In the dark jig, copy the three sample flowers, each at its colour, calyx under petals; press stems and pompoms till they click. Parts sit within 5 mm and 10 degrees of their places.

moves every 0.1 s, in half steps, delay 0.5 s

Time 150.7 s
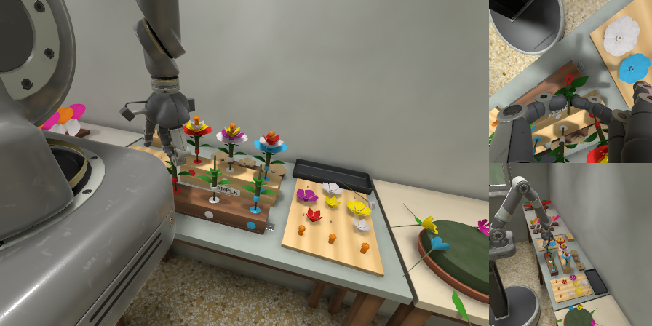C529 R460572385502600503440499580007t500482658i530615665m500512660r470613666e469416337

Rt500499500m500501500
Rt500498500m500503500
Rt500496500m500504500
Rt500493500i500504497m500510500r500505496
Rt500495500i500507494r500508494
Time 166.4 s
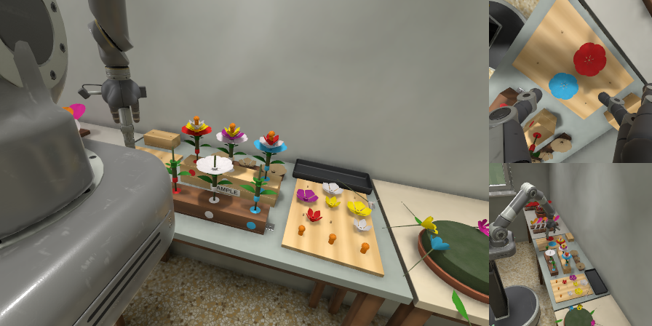C529 R414575421500600501459499591106t500435676i530624657m500564678r470623659e449434357

R500516500
R501504502501500502500
hold
hold
R502514503
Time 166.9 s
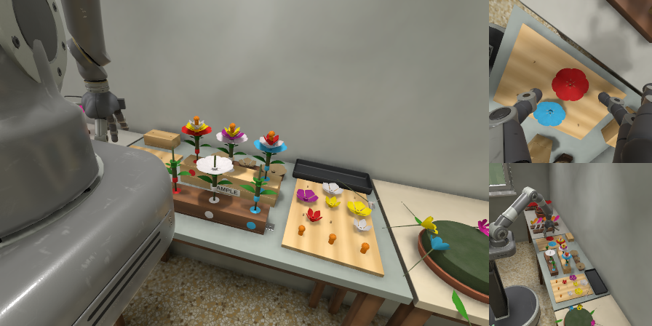C529 R397586425500600502473499596106t500435676i530624657m500564678r470622659e435447364

R502528506500502500500
R502538506
R501538504
R500534500
R500526500
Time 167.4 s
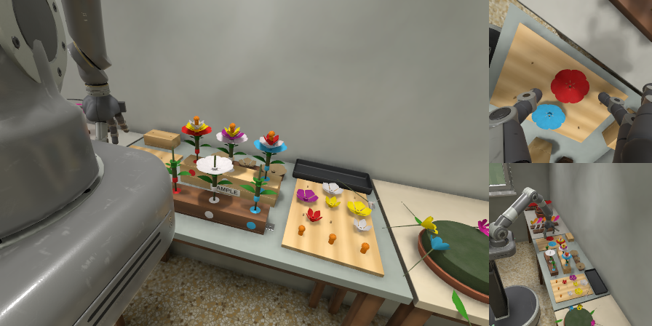C529 R397587425499600502473498596106t500435676i530624657m500564678r470622659e435448364

R502516499
R500506500
hold
hold
R501498497t500504500m500496500r500502498
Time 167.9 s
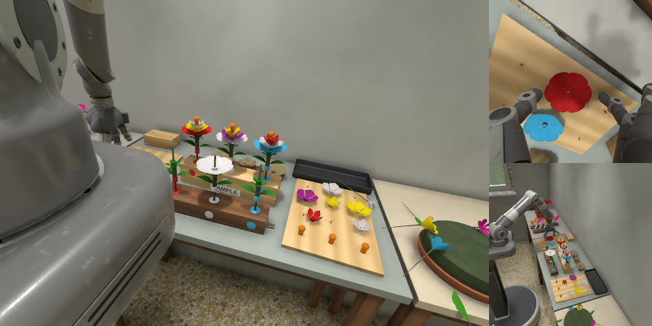C529 R398597426499600502474498597106t500435676i530624657m500564678r470622659e433455368

R499498496t500505500m500495500
R501498497m500495500
Rm500495500r500503497
Rm500495500
Rt500502500
Rt500503500
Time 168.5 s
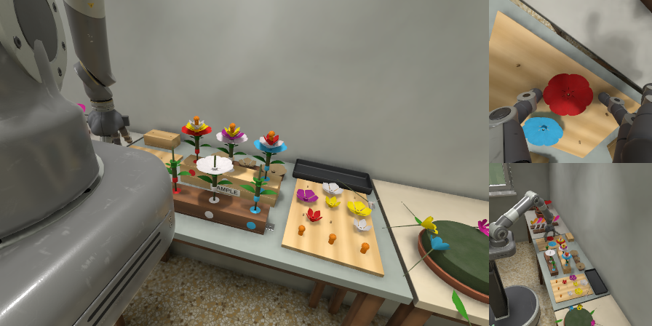C529 R398599426499600502474498597105t500435676i530624657m500563678r470622659e433456368

Rt500504500
Rt500501500i500499501m500496500r500503497
Ri500495505m500495500r500501499
Rt500502500i500493506m500495500r500499500
Rr500499500
Rt500503500m500496500
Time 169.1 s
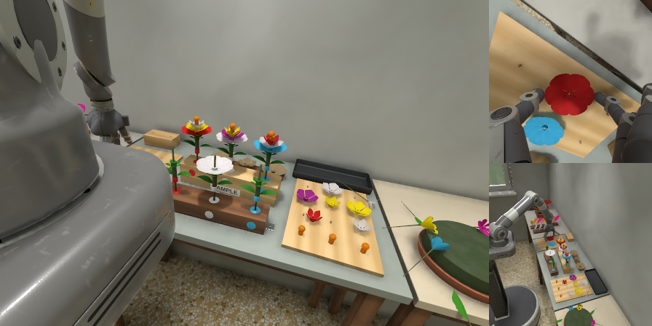C529 R398599426499600502474498597093t500440676i530624657m500556678r470621660e433456368

R500496500i500496503r500502498
R500480500m500496500
R505462497
R520448487500496500500t500503500i500497502
R536444475500492500500
R556444465500490500500
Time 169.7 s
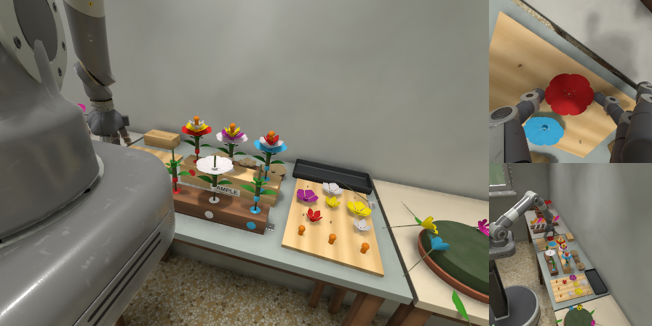C529 R398599426499600502474498597091t500440676i530618663m500554678r470614666e433456368

R569448456497490499500
R574450452497488499500
R574450452500488500500
R574450450499488498500
R573450451497486499500
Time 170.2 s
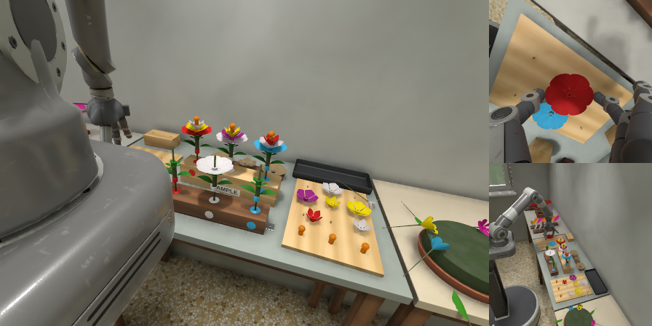C529 R402588423499600503471497596090t500440676i530613666m500554678r470613667e437446364

R574452452497486499500
R575452454497486499500
R574450452497486499500
R574450452497488499500
R574452452497488499500
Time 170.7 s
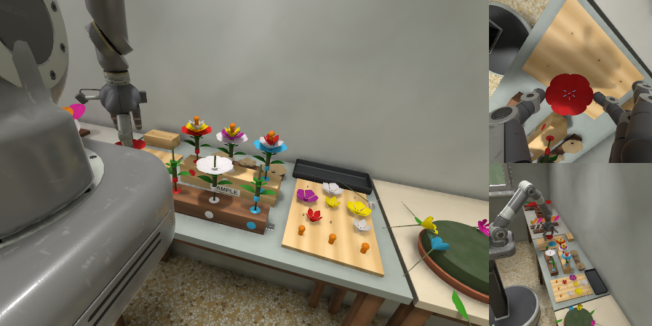C529 R422573410499600503460497592089t500441676i530613666m500553678r470613667e451428352

R571452452499488498500
R569456456499490498500
R561466461498492501500
R541494475
R518520488497498499500
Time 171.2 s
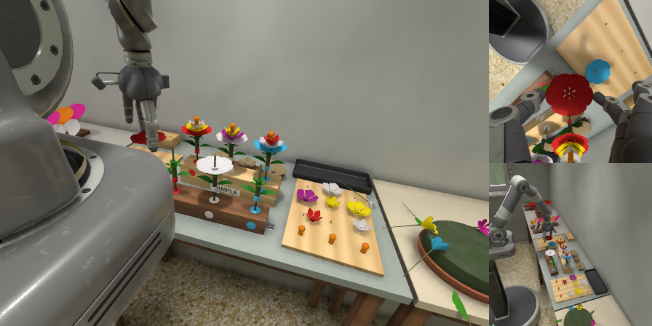C529 R443559396498600502448497585089t500441676i530613666m500553678r470613667e464414335

R506522498
R501510502
hold
hold
R500500500
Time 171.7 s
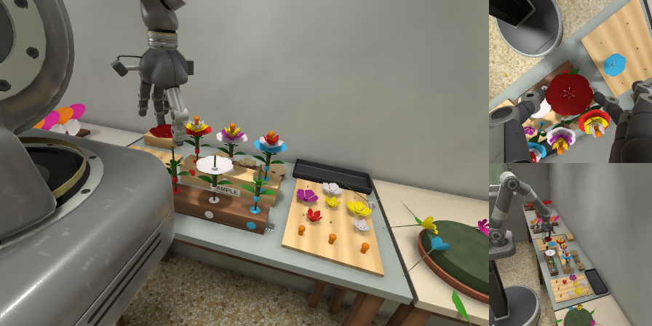C529 R459550385498600502441497581089t500441676i530613666m500553678r470613667e469407319

hold
hold
R499504498
R499508498
R499512498
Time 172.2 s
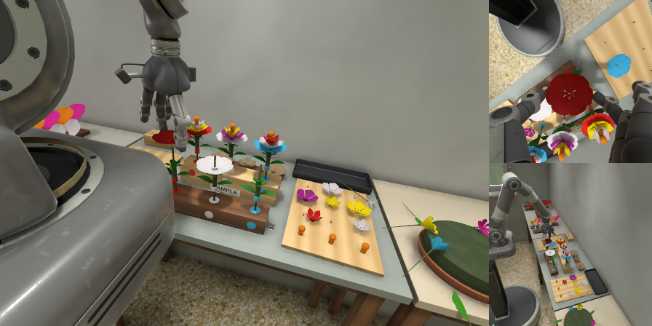C529 R460553385498600501440498580089t500441676i530613666m500553678r470613667e470408321

R502514499
R502516499
R500518500
R500528500
R499536498
R500534500
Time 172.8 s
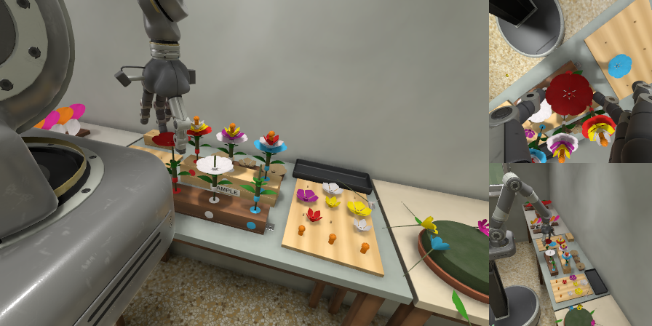C529 R460555385498600501440498580089t500441676i530613666m500553678r470613667e470409323

R500528500
R500516500
R500504500
hold
hold
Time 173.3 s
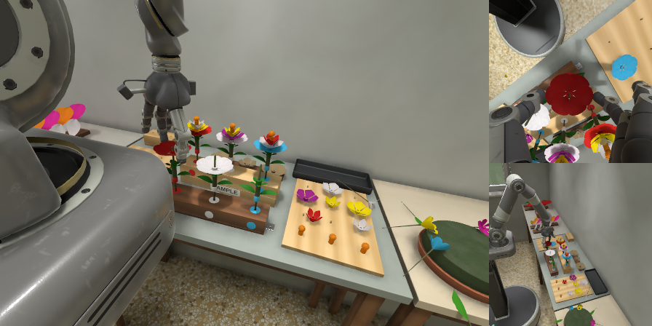C529 R460562384498600501440498580089t500441676i530613666m500553678r470613667e471411328

Rr500504497
Rt500501500m500499500r500502499
Rt500499500m500501500r500501500
Rt500498500m500502500
Rt500496500m500504500
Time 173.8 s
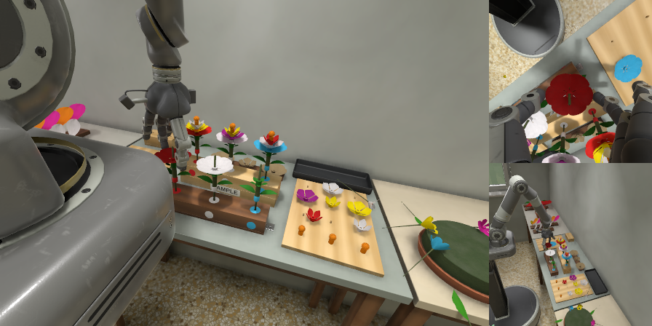C529 R460566384498600501440498580088t500441676i530613666m500553678r470613667e472413332

Rt500495500m500505500
Rt500494500i500506496m500509500r500506495
Rt500496500i500508494m500507500r500507494
Rt500498500i500508493r500510492
Ri500505495
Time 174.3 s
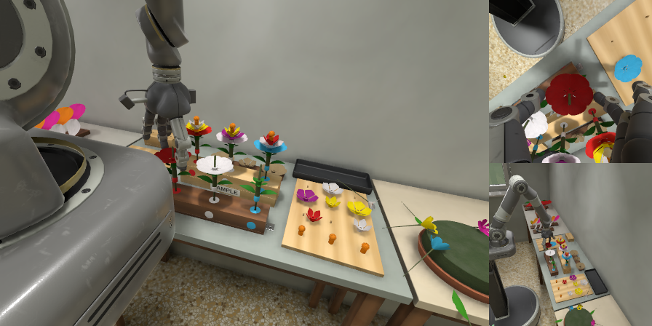C529 R460566384498600501440498580091t500440676i530613666m500554678r470613667e472413332

Rr500509493
Ri500508493
R500496500r500503497
R500478500i500505496
R495456503500502500500i500502498
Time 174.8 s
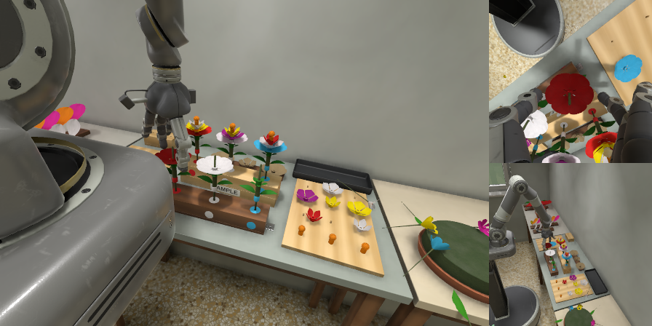C529 R460566384498600501440498580105t500435676i530618662m500563678r470618663e472413331

R479444519500506500500r500504497
R460444537500510500500
R440470558500514500500r500502498
R428498568500514500500
R421514573500516500500
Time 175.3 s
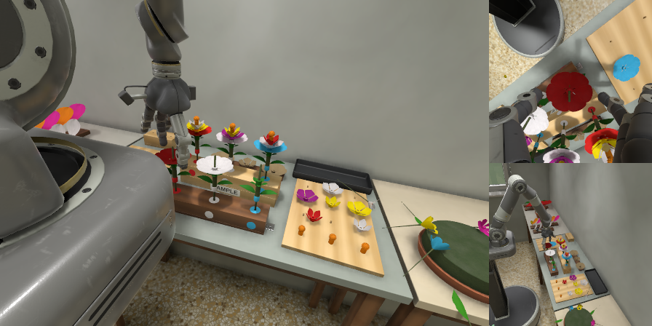C529 R460562385498600501441498580105t500435676i530624657m500563678r470622660e471412330

R421518573500518500500
R423530569500516500500
R430544564503516501500
R443566555503516501500
R458582541503516501500
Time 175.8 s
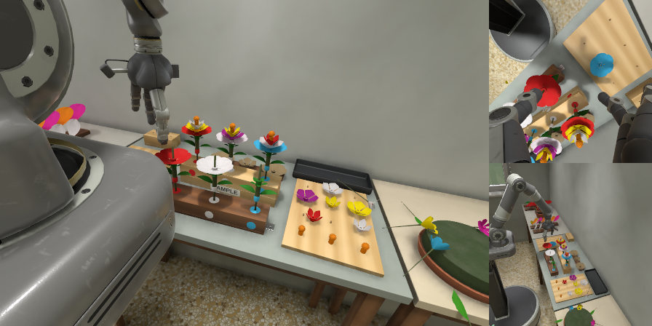C529 R445554398499600501450498587105t500435676i530625657m500563678r470625657e466412331

R474592525503514501500e480560557
R489590512503512501500e486556548
R498570504e490540531
R501546497501504502500e493526519
R503526498
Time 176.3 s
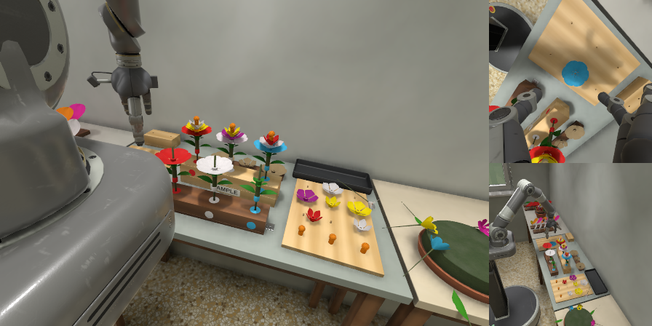C529 R426567416500600501466499594105t500435676i530625657m500563678r470624657e455426350

R502512499
hold
hold
hold
hold
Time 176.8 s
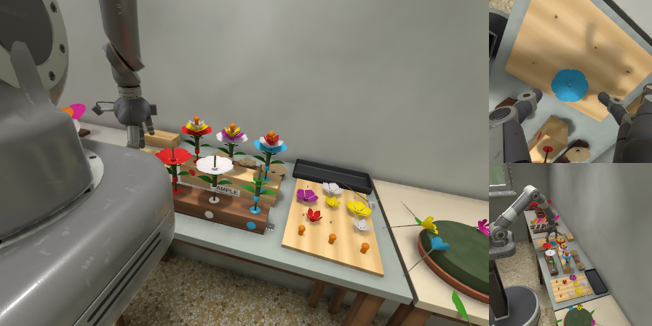C529 R424586418500600501474499596105t500435676i530625657m500563678r470624657e451439361

R504514502
R505530504
R505538504
R501538502
R500534500
R502528499
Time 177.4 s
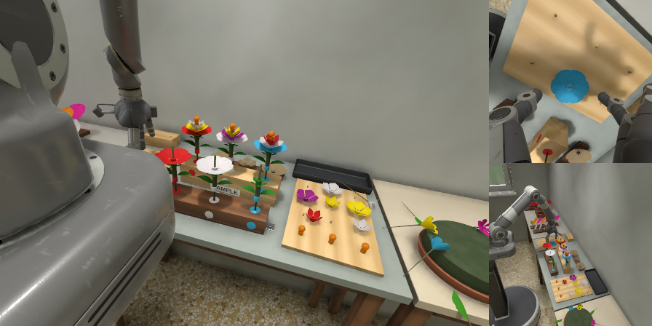C529 R424587418499600502474498596105t500435676i530625657m500563678r470624657e450440362

R502516499
R500506500
hold
hold
hold
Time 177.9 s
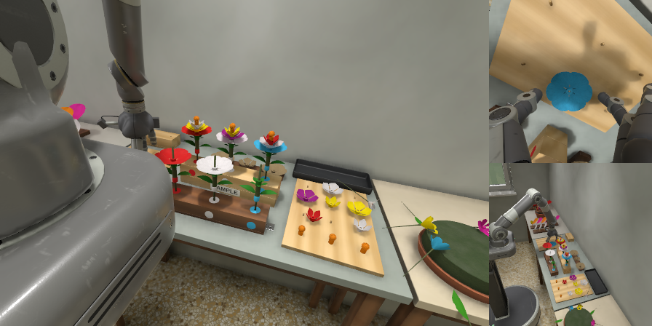C529 R424596419499600501473499596105t500435676i530625657m500563678r470624657e450447366

R500498500t500505500m500496500
R498498501
Rm500496500
Rm500495500
Rt500502500
Rt500498500m500499500
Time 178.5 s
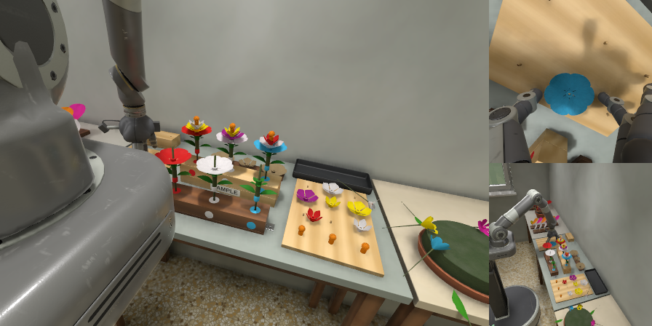C529 R425599419499600502474498596105t500435676i530625657m500563678r470624657e449448367

Rt500499500i500496504m500498500r500496503
Rt500502500i500494505m500496500r500494505
Rt500503500i500494505r500493506
Rt500504500i500496503m500496500r500494505
Ri500495504r500495504
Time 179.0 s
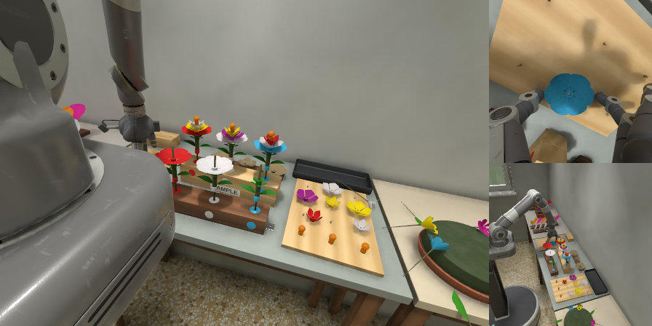C529 R424599419499600502473498596095t500439676i530625657m500557678r470624657e449448367

Ri500495504
Rt500503500m500496500r500497502
R501496502
R501478502500502500500t500504500
R500458500500504500500
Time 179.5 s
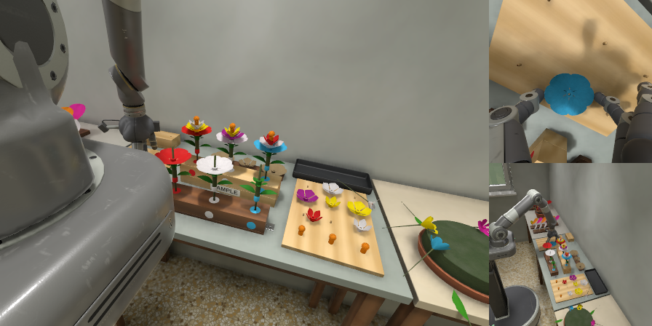C529 R424599419499600502473498596092t500439676i530619662m500555678r470617663e449448367

R499448498500508500500
R501446497500512500500
R502444499500512500500
R500442500500512500500
R500442500500514500500
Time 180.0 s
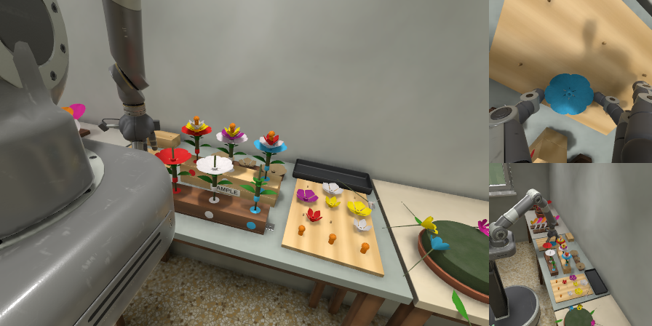C529 R424597419499600502474498597091t500440676i530614666m500554678r470613666e449447366

R500444500500514500500
R500444500498514501500
R500444500497516499500
R504442499499516498500
R508438497500518500500
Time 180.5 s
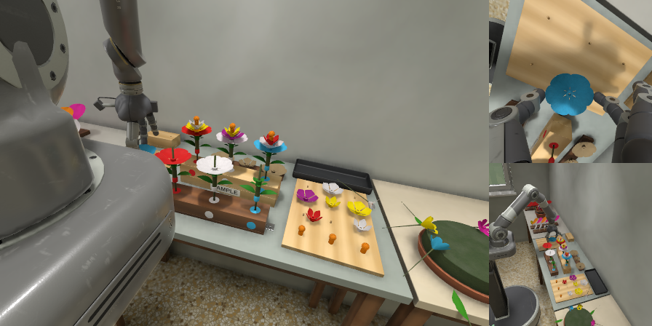C529 R424581419499600503484497599090t500441676i530614666m500554678r470613666e450436359

R516436492500520500500
R526436485500520500500
R540442478500522500500
R557448471498526501500
R575462461497530499500
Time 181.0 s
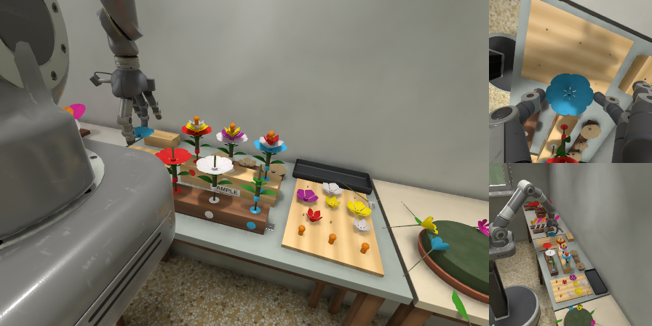C529 R425565419500600502499498600089t500441676i530614666m500554678r470613666e450427351

R585476454499532498500
R590488451500534500500
R593494449498534501500
R596496449497534499500
R594494450499534498500
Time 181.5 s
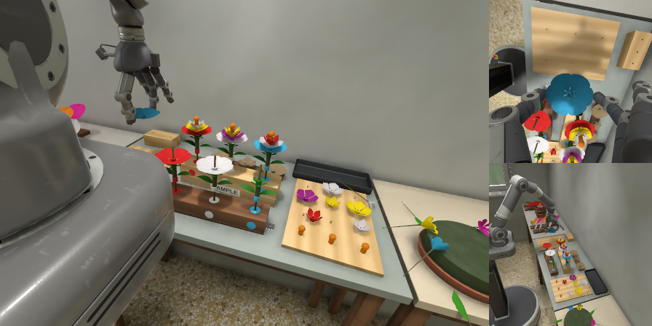C529 R434548414500600503521497598089t500441676i530614666m500554678r470613666e454416338

R594494450499534498500
R596496449499536498500
R596496449500534500500
R593494449500532500500
R595494448499532498500
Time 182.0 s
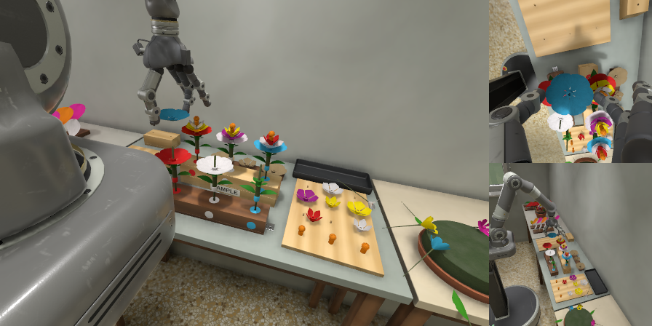C529 R459544400500600502551498586089t500441676i530614666m500553678r470613666e460409325

R596496449497530499500
R594496450497528499500
R593500452499528498500
R580522458500526500500m500496500
R562544467500522500500
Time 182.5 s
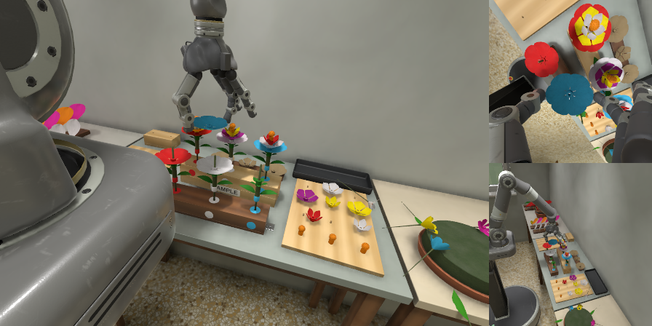C529 R486543386501600502577498564089t500441676i530614666m500553678r470613666e466405316

R538550481499516498500
R513540494499508498500
R501524497501504497500
R500510500
hold
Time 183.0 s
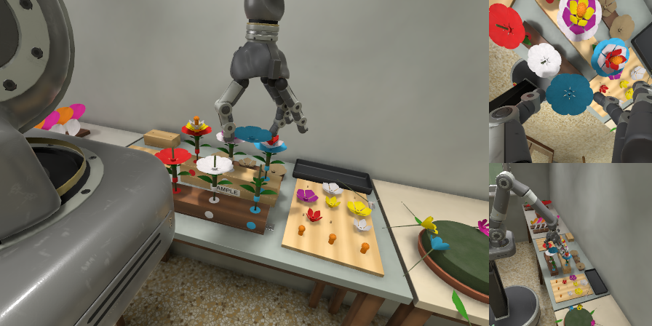C529 R512544372501600502591498540088t500441676i530614666m500553678r470613666e472405313

R500500500
hold
hold
R498504501498500501500
R498510501497500502500
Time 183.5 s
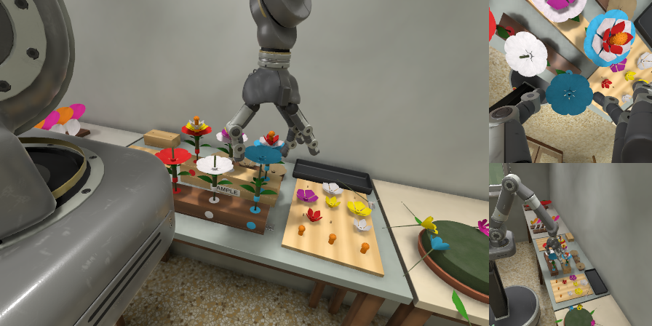C529 R517553370502600501595498532088t500441676i530614666m500553678r470613666e476408319

R499514503
R501516502t500503500r500501499
R500516500i500500499
R499518498
R500526500t500502500i500502499m500498499r500502499
R500534500i500503498r500503498
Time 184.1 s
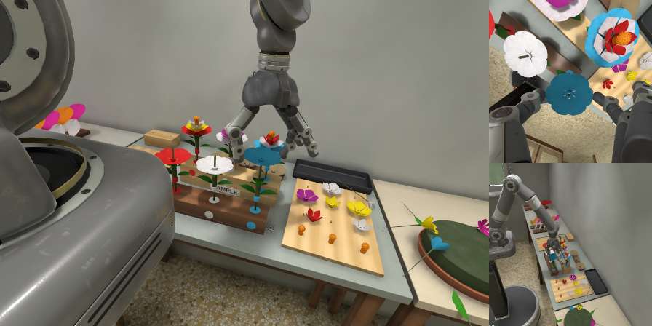C529 R516555370501600500595499532088t500441676i530614666m500553678r470613666e477409321

R500536500t500501500i500503498m500499500r500503498
R500528500i500502498r500503498
R500516500i500503497r500503498
Ri500503498m500499500r500502498
Ri500503498m500498500r500501499
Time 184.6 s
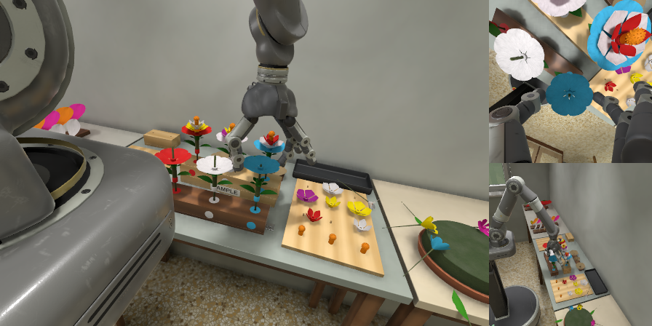C529 R516561370501600499595499532088t500442676i530616665m500553678r470615665e479411325

Ri500501499
hold
Rm500499500
Rt500499500m500501500r500499501
Rt500497500m500503500
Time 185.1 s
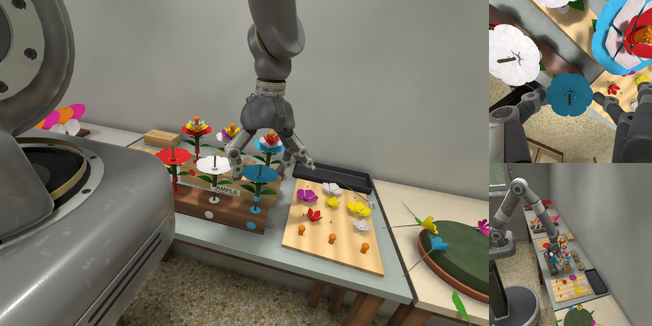C529 R516566370501600500595499532088t500442676i530620661m500553678r470619662e481414329

Rt500496500m500504500
Rt500495500m500505500
Rt500497500i500503498m500506500r500503498
Rt500498500i500504497r500504496
Rr500504496
Ri500502498r500504496
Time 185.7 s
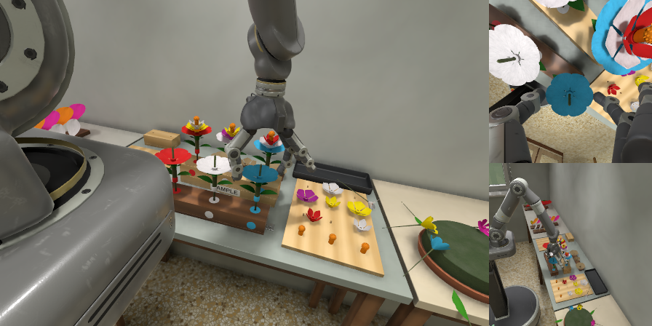C529 R516566370501600500595499532090t500441676i530620661m500554678r470619662e481414329

R500496500r500503497
R500478500500504500500
R503456501500508500500
R514436503500518500500r500507494
R529430504500530500500
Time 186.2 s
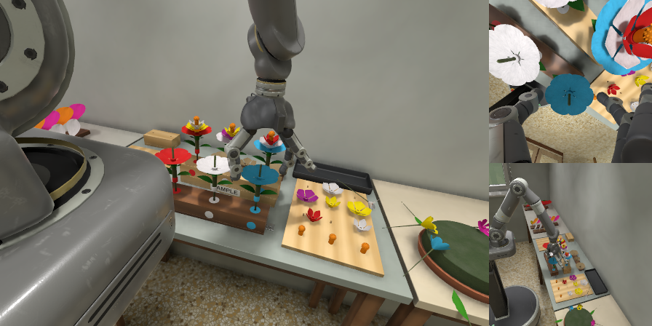C529 R516566370501600500595499532101t500437676i530623658m500561678r470619662e481414329

R558456511500540500500r500508493
R583488516500544500500r500503497
R594520518500548500500
R594538518500552500500e555544552
R593544516500554500500
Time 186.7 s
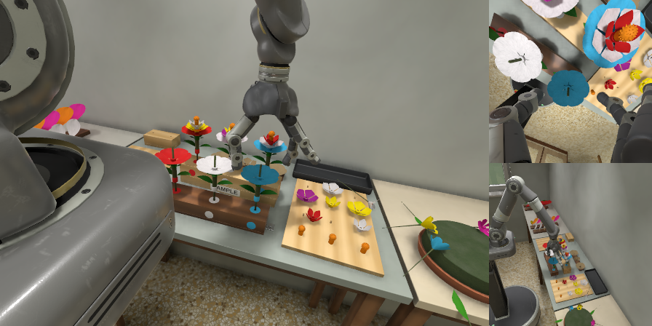C529 R518557370501600500597499525101t500437676i530625657m500561678r470618663e478410323

R594544518501554497500
R593546519501554497500
R592546518501556497500
R593544516501556497500
R594544518502552496500
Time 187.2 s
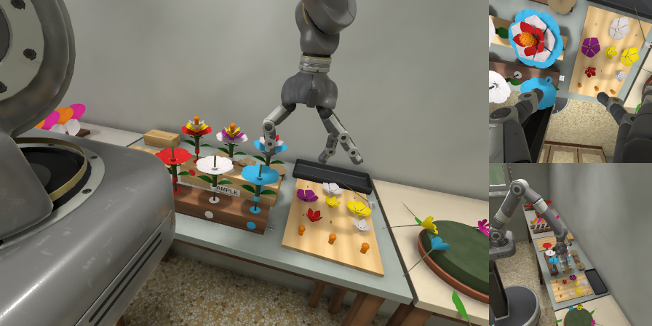C529 R539555374501600499598499481101t500437676i530625657m500561678r470625657e485416330

R594546518502550496500
R592546518501548497500
R583546516501542497500
R571548515501536497500
R542544508502524499500
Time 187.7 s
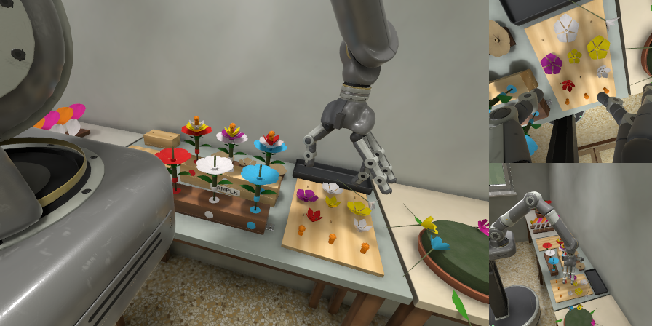C529 R566568379500600498574498433101t500437676i530625657m500561678r470625657e500434345

R517538503502514499500
R504522502
R500510500501502497500
R500502500
hold
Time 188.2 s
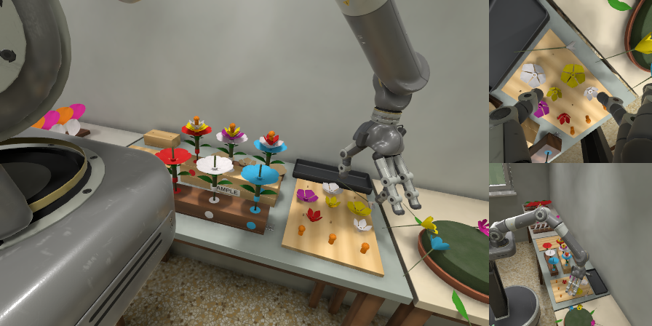C529 R590581384501600497538497408101t500437676i530625657m500561678r470625657e513458353

hold
hold
Rt500508500m500492500
Rt500512500m500488500
Rm500488500
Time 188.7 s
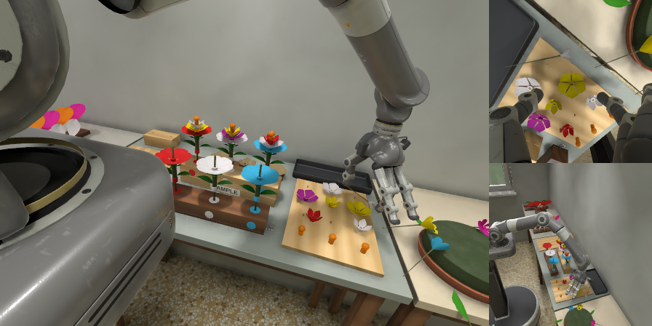C529 R592587384501600497532497405101t500437676i530625657m500561678r470625657e515463354

Rt500507500m500495500
Rt500495500m500498500r500499501
Rt500499500i500496504m500494500r500495504
Rt500501500i500500501m500499500r500500501
Rt500504500i500497503m500497500r500497502
Rt500503500i500501499m500501500r500503498
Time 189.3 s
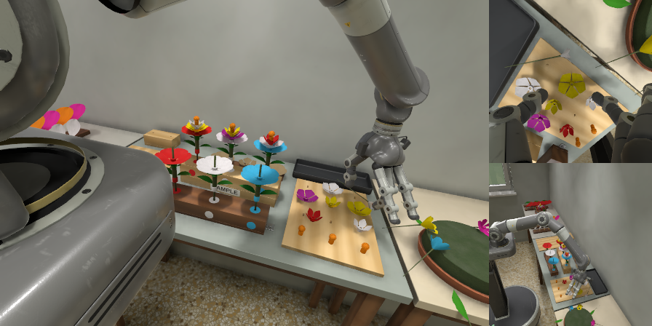C529 R592587384501600497532497405080t500447676i530625657m500550678r470625657e515463354

Rm500498500r500501499
R501508497500496500500t500502500m500501500r500502498
R500522493500490500500i500503497
R502532492500490500500r500503497
R501538494500492500500r500503497
R501538497500494500500m500501500r500503497
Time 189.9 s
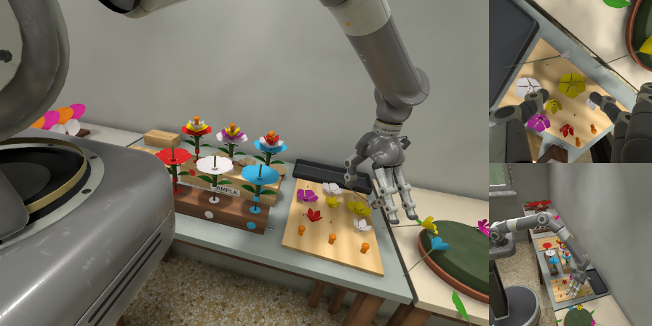C529 R592587384501600497532497405076t500448676i530622659m500547678r470624658e515463354

R499532498
R500520500r500503497
R500510500r500503497
Rr500503497
hold
